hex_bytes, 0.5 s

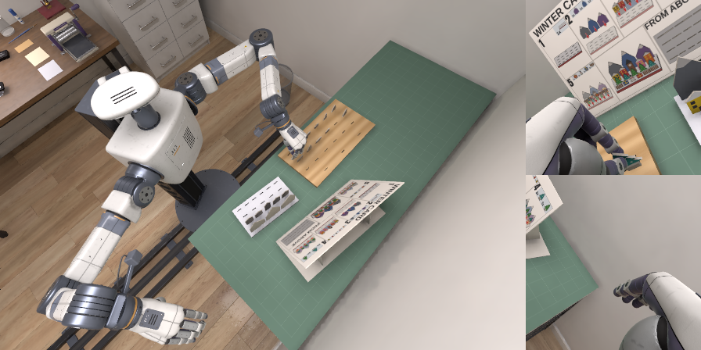R -258 713 -52, 0 100 0, 95 0 -32, 96, tips 15 -12 123, 21 106 124, 4 106 125, -13 107 122, -28 104 102. L 56 943 495, 7 99 -8, -73 10 67, 0, tips 15 -39 124, 16 -52 126, 7 -45 64, -10 -42 57, -22 -41 52. Base. Camera 1877, -7 92 39, 100 8 0

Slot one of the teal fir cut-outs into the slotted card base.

800800800800800800000800800800800800800800800800800800800800800800DEB81B8158077F9846FFF800800800800800800800800800800800800800800800800800800
